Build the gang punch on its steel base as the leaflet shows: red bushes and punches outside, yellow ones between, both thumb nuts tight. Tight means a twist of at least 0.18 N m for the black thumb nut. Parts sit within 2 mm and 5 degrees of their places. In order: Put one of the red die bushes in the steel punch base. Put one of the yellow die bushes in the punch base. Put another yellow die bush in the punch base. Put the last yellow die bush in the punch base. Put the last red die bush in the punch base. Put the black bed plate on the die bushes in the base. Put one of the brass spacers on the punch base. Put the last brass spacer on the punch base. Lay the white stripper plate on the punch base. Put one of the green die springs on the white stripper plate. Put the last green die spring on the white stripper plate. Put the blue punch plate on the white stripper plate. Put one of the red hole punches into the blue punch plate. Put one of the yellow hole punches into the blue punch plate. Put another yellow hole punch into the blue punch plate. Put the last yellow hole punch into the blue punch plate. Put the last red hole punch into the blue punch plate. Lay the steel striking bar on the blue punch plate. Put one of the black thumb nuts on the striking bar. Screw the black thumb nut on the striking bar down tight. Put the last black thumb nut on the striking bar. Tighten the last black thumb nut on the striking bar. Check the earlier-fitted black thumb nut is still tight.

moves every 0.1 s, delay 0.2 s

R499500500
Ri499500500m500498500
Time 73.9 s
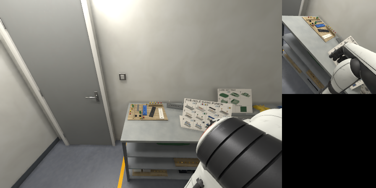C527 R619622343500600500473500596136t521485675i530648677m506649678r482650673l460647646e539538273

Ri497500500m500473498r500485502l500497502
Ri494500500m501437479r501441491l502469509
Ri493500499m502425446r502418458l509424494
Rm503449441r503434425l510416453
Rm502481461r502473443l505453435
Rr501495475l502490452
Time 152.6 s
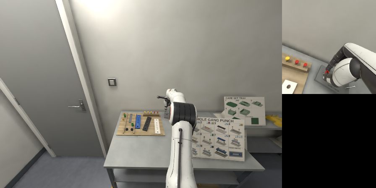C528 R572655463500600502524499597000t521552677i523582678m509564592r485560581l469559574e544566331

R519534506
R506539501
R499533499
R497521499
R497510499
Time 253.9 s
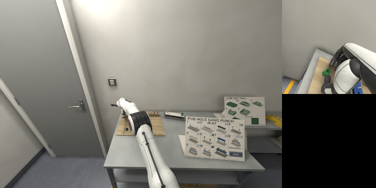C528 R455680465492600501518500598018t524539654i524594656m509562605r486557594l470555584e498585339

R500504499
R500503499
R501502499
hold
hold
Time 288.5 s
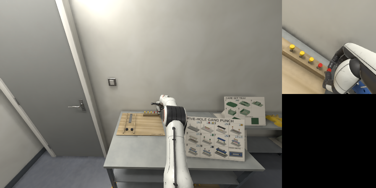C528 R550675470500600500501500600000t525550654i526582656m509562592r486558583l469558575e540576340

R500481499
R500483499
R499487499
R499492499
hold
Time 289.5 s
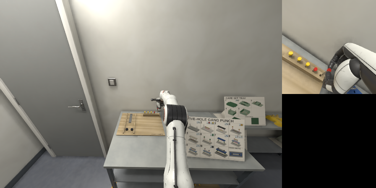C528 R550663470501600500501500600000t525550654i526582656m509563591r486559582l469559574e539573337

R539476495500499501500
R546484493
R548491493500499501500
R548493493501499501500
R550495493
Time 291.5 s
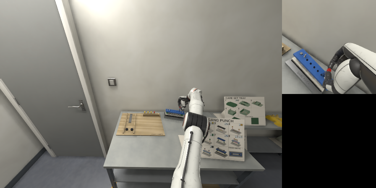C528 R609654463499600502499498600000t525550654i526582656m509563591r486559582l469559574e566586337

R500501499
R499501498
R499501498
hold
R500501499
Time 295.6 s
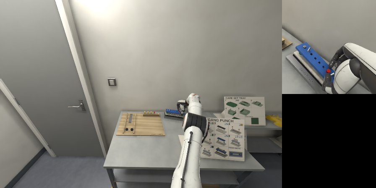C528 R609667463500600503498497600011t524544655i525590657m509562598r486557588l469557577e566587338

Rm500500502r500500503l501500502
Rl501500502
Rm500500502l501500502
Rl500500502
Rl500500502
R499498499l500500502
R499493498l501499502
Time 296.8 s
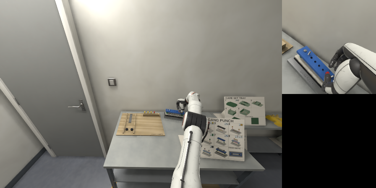C528 R605661463499600503498497600012t524543655i525590657m509561606r486557594l470556584e565584337

R445496504
R446497504499500500500
R447498504499500500500
R446499504
R446500504499501500500
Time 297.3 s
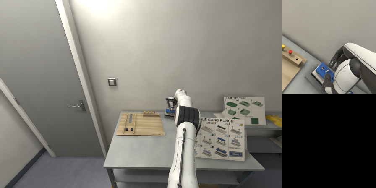C528 R578658466500600502499498600012t524543655i525590657m509561606r486557594l470556584e552574335

R446501504
R447502504
R448504504500500500500
R448508503499501500500
R453513503
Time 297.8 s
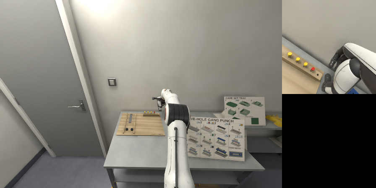C528 R548659469500600501501499600012t524543655i525590657m509561606r486557594l470556584e540570335

R469518502
R486520500
R496513499
hold
R501498499
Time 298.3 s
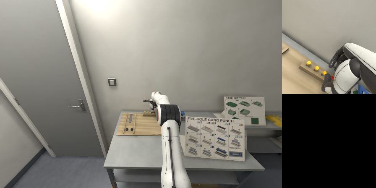C528 R531668470501600500502500600012t525543655i525590657m509561606r486557594l470556584e532573338

hold
hold
hold
R501499499
hold
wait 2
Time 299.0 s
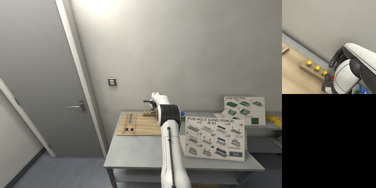C528 R531668470500600500501500600012t524543655i525590657m509561606r486557594l470556584e532573338

R500505499
R500510500
R500512500
R500508499
R500507498
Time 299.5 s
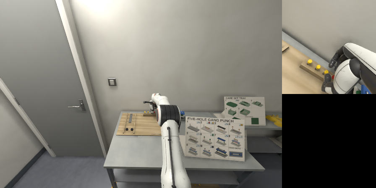C528 R531672471500600500501500600012t524543655i525590657m509561606r486557594l470556584e532574339

R500506499
R500505499
R500503499
R500501499
R500500499
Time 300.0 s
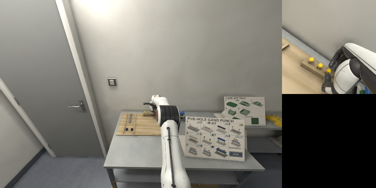C528 R531676471500600500502500600012t524543655i525590657m509561606r486557594l470556584e532575340

hold
hold
Rt500503500i500497500
Rt500505500i501495500
Ri501495500
Rt500503500i501494500
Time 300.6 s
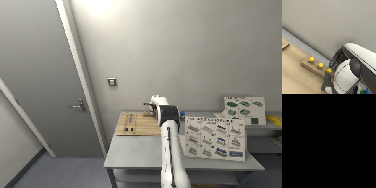C528 R531676471500600500502500600009t525545655i525589657m509561606r486557594l470556584e532575340

Rt500502500i500495500
Rt500502500i500494500
Rt500503500i501494500
Rt500500499i500498499m499500499
Rt500503498i500497497m500500496r500500496l500501497
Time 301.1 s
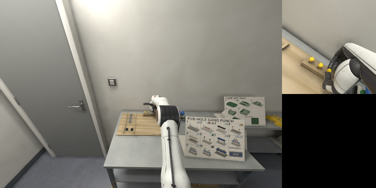C528 R531676471500600500501500600001t525549655i526581658m509561606r486557594l470556584e532575340

Rm500499495l501500496
Rt501505498i501496498m500500495r500500496l501501496
Rm500500495r500500496l501501497
Rm500500495r500500496l500501497
Rt500504499m500500496r500501496l500501497
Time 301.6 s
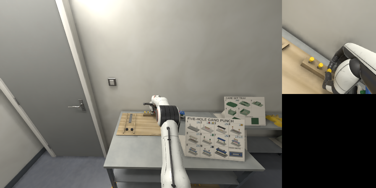C528 R531676471500600500502500600000t525549654i526580657m509561600r486557589l470557580e532575340

Rm500500496r500501496l500501497
hold
R500496499m500501497r500501497l500501498
R500493499
R500489499m500502499r499502498
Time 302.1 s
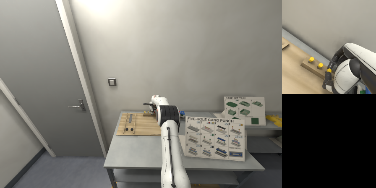C528 R531676471500600500502500600000t524549655i526580657m509561593r486558583l469558575e532575340

R500487498
R500484498
R500482499
R500481499
R500483499
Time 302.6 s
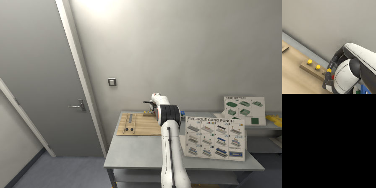C528 R532669471500600500501500600001t524549655i526580657m509564591r485560581l469559574e532573339

R500490499
hold
hold
hold
R501489499
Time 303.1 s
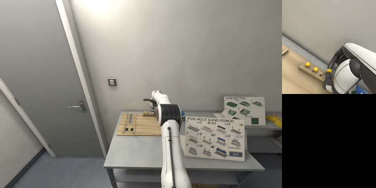C528 R532664471500600500502500600001t524549655i526580657m509564591r485560581l469559574e532572337

R504479499
R517472497500501500500
R532473496500503500500
R543479496500504500500
R547485495499504500500
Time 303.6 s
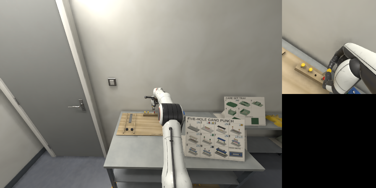C528 R537656470501600500503500600001t524549655i526580657m509564591r485560581l469559574e533570336

R549491495499504500500
R549492495500505500500
R549494494500505500500
R549494495501504500500
R549495495501504500500
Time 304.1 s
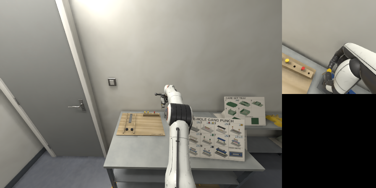C528 R563649468500600500511500599001t524549655i526580657m509564591r485560581l469559574e542569334

R549496495500505499500
R549498495500505499500
R548500495500505500500
R543504495500504500500
R536508496501503499500
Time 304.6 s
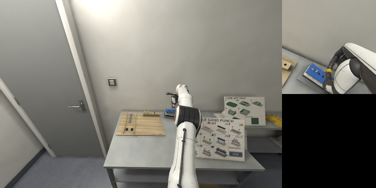C528 R591648466500600500520500598001t524549655i526580657m509564591r485560581l469559574e552573335

R522513497501502499500
R507514498
R500508499
hold
hold
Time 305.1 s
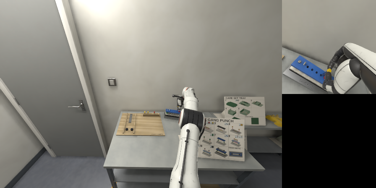C528 R604654464500600500524500597001t524549655i526580657m509564591r485560581l469559574e559579336

Rt501504498
hold
hold
R498499498
hold
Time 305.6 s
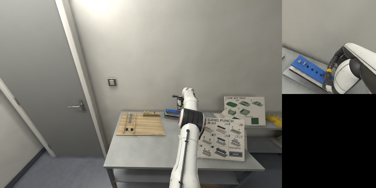C528 R604654465500600501524499597001t525549654i526580657m509564591r485560581l469559574e559579336

R498498499
R499498499
hold
hold
R500500498
R500502498
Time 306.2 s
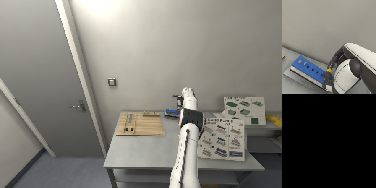C528 R603654465500600501524499597001t525549654i526580657m509564591r485560581l469559574e559579336

R499502498500501500500
R499501499
R499500499500500500500
R500501499
R500501499
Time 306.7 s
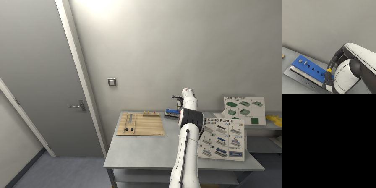C528 R603656464500600500524500597001t525549654i526580657m509564591r485560581l469559574e559579336

R499501499
R499502498
R499503498
hold
hold
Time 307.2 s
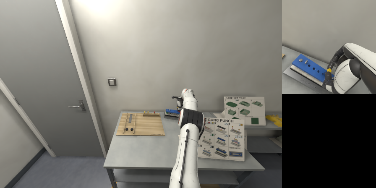C528 R603657464500600500524500597001t525549654i526580657m509564591r485560581l469559574e559579337

hold
R499504499
R500509499
R499512499
R500511499
R499510499
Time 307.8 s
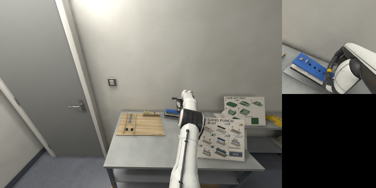C528 R603661464500600500524500597001t525549654i526580657m509564591r485560581l469559574e559580337

R499510499
R499507499
R500504499
R500501498
hold
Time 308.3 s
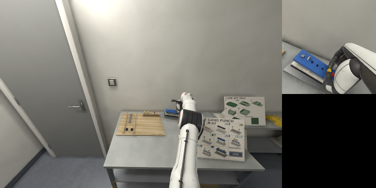C528 R603666465500600500524500597001t525549654i526580657m509564591r485560581l469559574e559581338

hold
R499499499
Rt501503499i500497499
Rt500501500i500499500
Rt500499500i500501500
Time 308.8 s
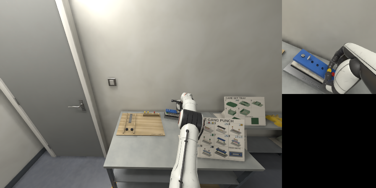C528 R603667465500600500524500597001t525549654i526580657m509564591r485560581l469559574e559581338

Rt500499500
Rt500498500i500502500
Rt500498500i500503500
Rt500494500i499508500m500499502r500499502l500499502
Ri499510500m500499507l501497504
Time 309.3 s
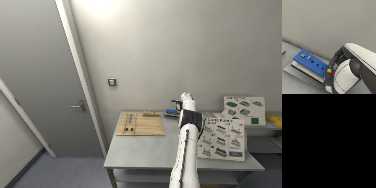C528 R603667465500600500524500597004t525547655i526582656m509564592r485560581l469559574e559581338

Rt500498500i498509500m500499510r501496505l500499503
Ri499506500m500500508r501496505l501497505
Ri499503500m500500506r500497505
Rr500500503l501498504
Rr500500502
